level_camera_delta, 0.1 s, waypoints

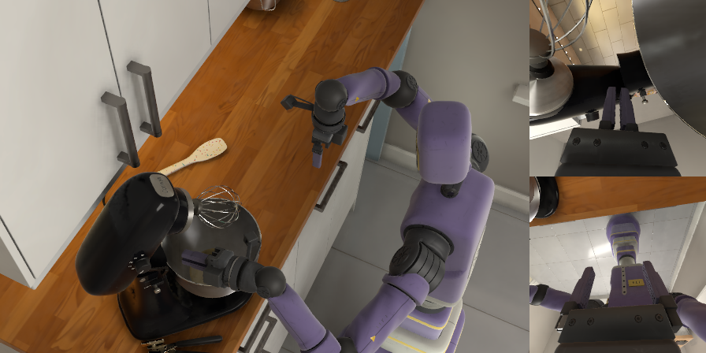R 140 1249 937, 0 100 0, 44 0 90, 68. L -143 1287 689, -92 14 37, -2 92 -39, 6. Camera 1534, 1 82 57, 100 -1 0

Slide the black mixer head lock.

R500500500500500500500 L468543460504478476494
